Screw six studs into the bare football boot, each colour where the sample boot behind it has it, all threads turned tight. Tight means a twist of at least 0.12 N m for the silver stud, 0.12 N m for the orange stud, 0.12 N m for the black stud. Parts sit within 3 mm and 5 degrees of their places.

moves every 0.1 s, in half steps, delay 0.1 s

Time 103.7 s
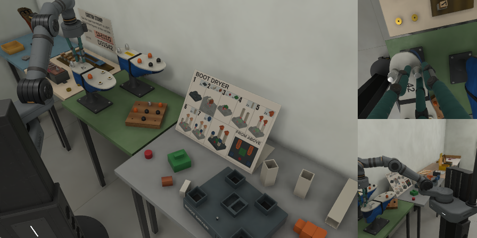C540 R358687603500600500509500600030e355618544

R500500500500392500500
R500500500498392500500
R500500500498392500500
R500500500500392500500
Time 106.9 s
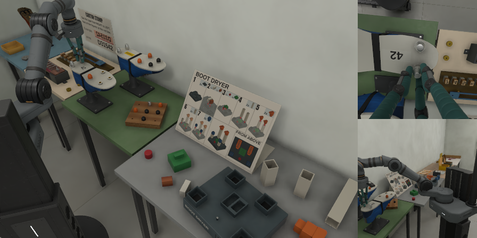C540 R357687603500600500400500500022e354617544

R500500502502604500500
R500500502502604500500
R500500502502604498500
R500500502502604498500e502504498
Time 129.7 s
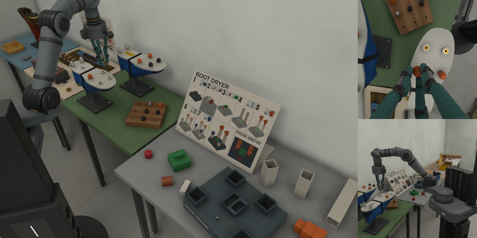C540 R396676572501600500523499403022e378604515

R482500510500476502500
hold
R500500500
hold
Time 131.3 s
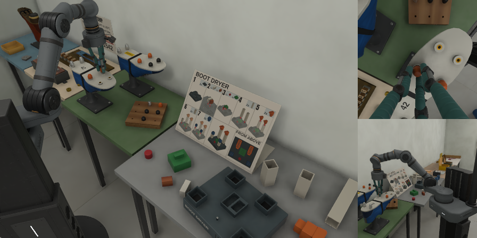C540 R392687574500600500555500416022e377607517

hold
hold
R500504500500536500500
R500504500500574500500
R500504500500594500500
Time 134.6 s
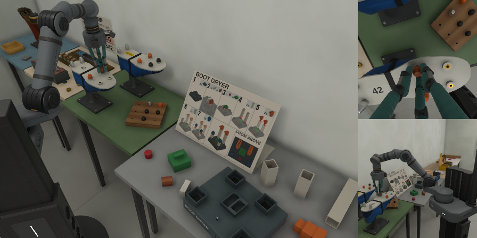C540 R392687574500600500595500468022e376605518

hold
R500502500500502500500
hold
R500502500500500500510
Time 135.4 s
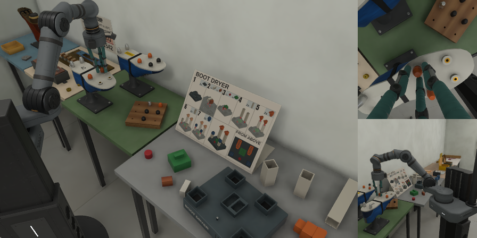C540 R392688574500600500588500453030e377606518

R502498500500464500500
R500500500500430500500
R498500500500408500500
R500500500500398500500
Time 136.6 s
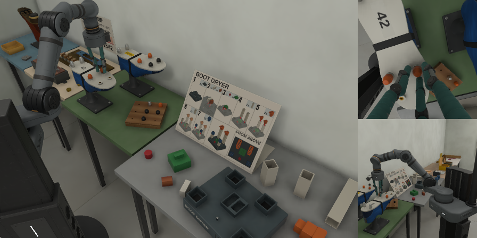C540 R392687574500600500519500598030e377606517

R500500500498394500500e502506500
R502500500498392500500
R500500500500392502500
R500500500500392502500
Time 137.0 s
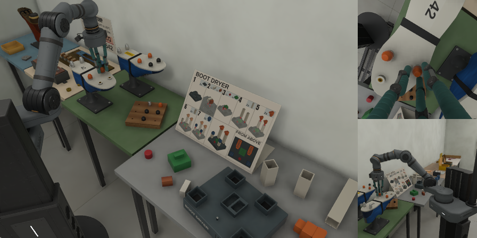C540 R393687574501600500442501581030e377606517

R500500500498392500500
R500500500498392500500
R498502502500392500500
R500500500500392500500e504506497
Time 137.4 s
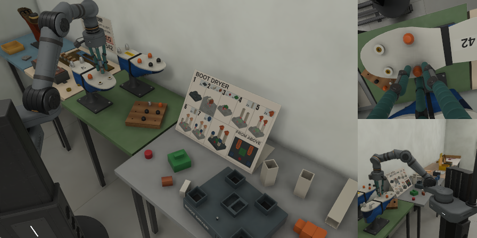C540 R392687574500600500401500514030e377606518

R500500498498392500500
R502500498498394502500
R500500502500392502500
R498500502500392500500
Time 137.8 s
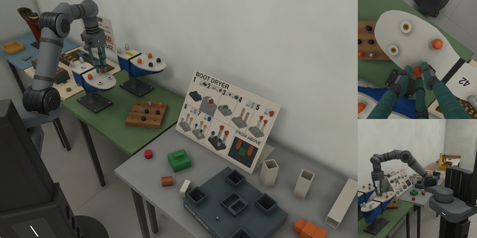C540 R393687574500600500422500438030e377607517

R500500500500392500500
R500500500498400500488
R500500500498434500500
R500500500500472500500
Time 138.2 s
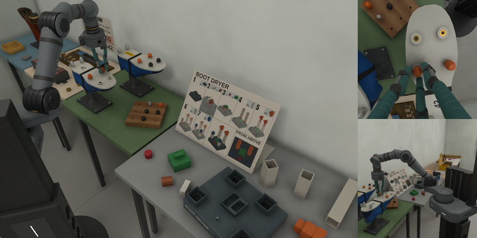C540 R392687574500600500489500401030e377606517

R500500498500492500500
R500500500
hold
hold
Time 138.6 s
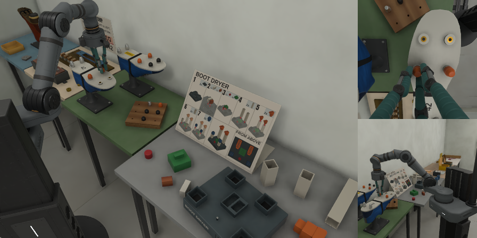C540 R392687574500600500502500400022e377606518

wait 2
R500500500500534500500e504506497
R500500500500570500500
R500500500500592500500
R500500500500600498500
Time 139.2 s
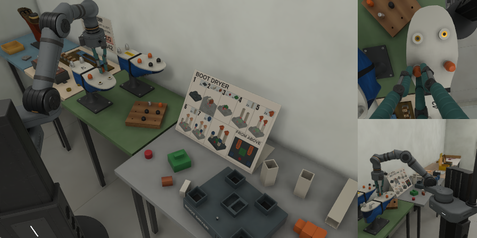C540 R392687574500600500477500403022e377607517

R500500500502604498500
R500500500502604500500
R500500500500604500500
R500500500500606500500e502504500
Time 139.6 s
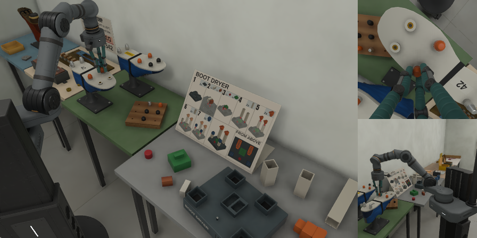C540 R392687574500600500416500446022e377606517

R500500500502604498500
R500500500502604498500
R500500500500604500500
R500500500500604500500
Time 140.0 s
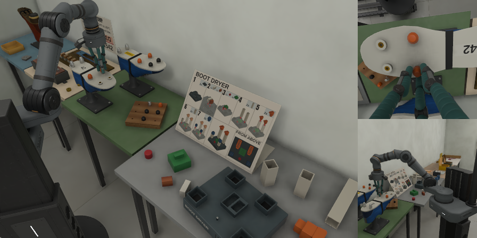C540 R392687574500600500402500521022e377606517

R500500500502604498500e502504498
R500500500502604498500
R500500500502604498500
R500500500500604500500
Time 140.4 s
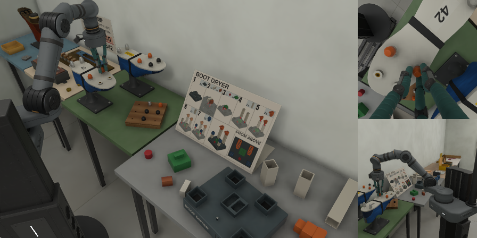C540 R392687574500600500446500584022e377607517

R500500500500604500500
R500500500500604498500
R500500500500604498500
R500500500500606498500
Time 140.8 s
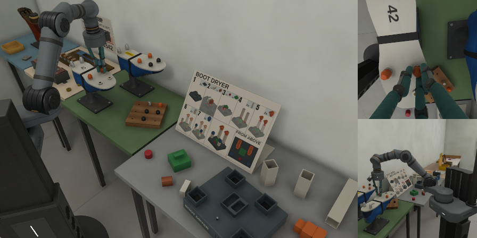C540 R392687574500600500520500598022e377606518

R502500500500606498500e502504498
R500500500500604498500
R502500500500604498500
R500500500500604498500
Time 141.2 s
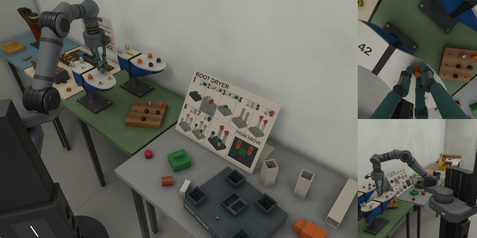C540 R392688574500600500584500554022e377606518

R500500500500604498500
R500500500500600498500
R500500500500586498500
R500500500500564498510e502506500
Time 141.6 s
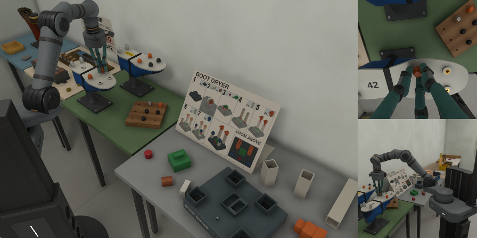C540 R392688574499600500598501481022e377605518

R500500500500536498508
hold
hold
hold
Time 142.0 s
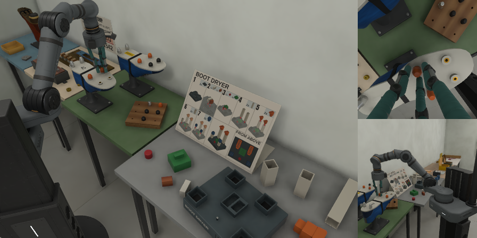C540 R393687574500600500587500451030e377606517

hold
hold
R500500500500464500500
R500500500500426500500
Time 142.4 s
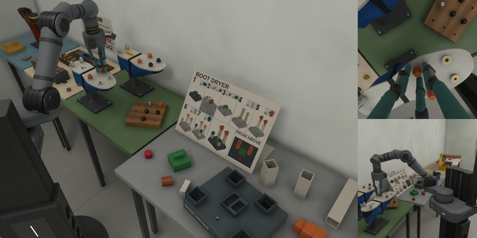C540 R392688574500600500589500454030e377606517

R500500500498404502500
R500500500498398502500
R502500500500394500500
R502500500500392500500
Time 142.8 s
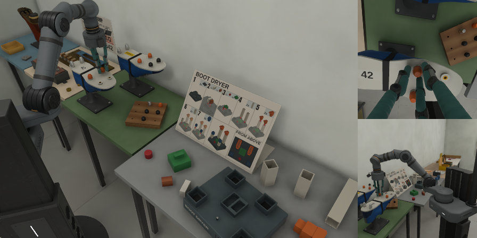C540 R392688574500600500597500525030e377606518

R500500498500392500500
R500500500500392500500
R500500500500392502500e506506499
R500500500498392502500
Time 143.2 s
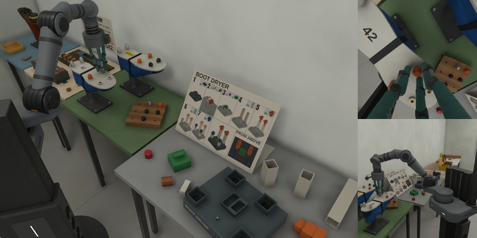C540 R392688574500600500549500587030e376605517

R502500500498392500500
R500500502500392500500
R498500500500392502500
R500500498500392502500
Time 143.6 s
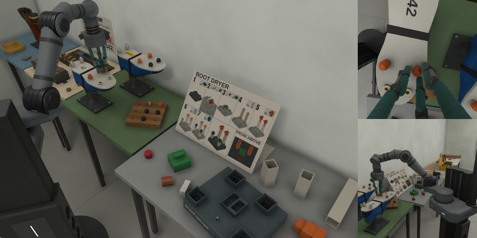C540 R392688574500600500470500595030e377606518

R500500500500392500500
R500500500500392500500e502504502
R500500500498392500500
R500500500498394500500
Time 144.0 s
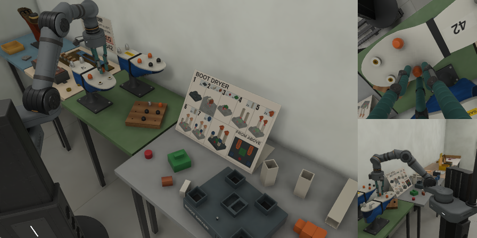C540 R392688574500600500410500544030e377606517

R500500500500392500500
R500500500500392502500
R500500500498392502500e504506499
R500500500498392500500
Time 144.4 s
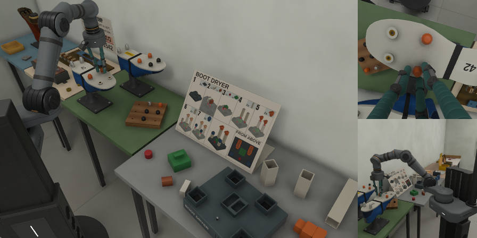C540 R392687574500600500406500465030e377606517

R500500500500392500500
R500500500500394500500
R500500500500392500500
R500500500498400500488
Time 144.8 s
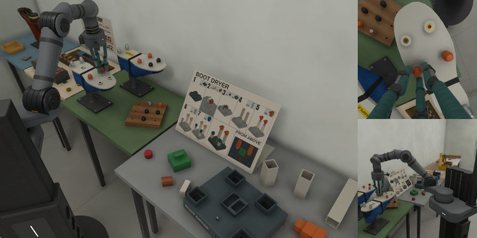C540 R392688574500600500461500408030e377606517

R500500500498434500500
R500500500500472500500
R500500500500492500500
hold
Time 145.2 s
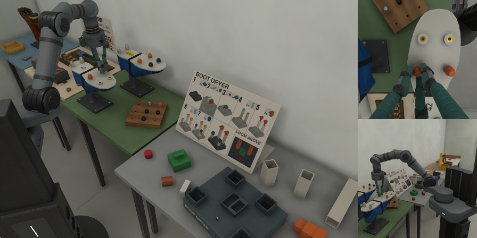C540 R392688574500600500501500400022e377606517

hold
hold
hold
R500500500500536500500e504508497
R500500500500572500500
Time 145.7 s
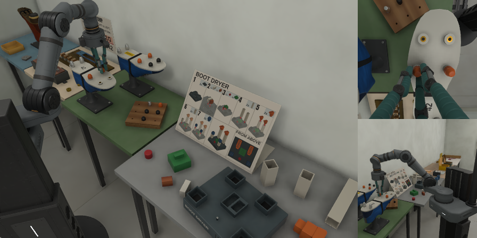C540 R392688574500600500498500400022e377606518

R502500500502590500500
R500500500502598498500
R500500500500604498500
R500500500500604500500
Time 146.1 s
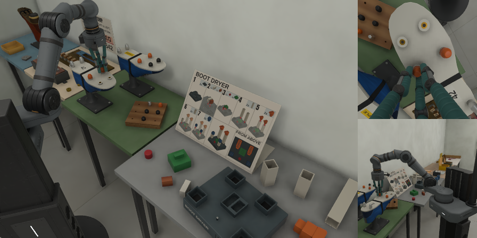C540 R392688574500600500434500425022e377607517

R500500500500604500500
R500500500500604498500e501506496
R500500500502602498500
R500500500502604500500
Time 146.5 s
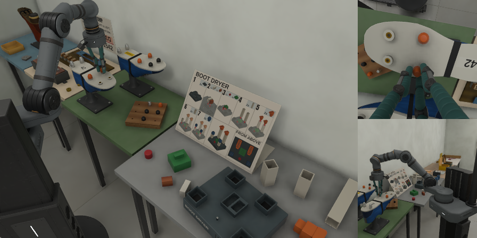C540 R392688574500600500400500493022e377607517

R500500500500604500500
R500500500500604500500
R500500500502604500500
R500500500502604498500
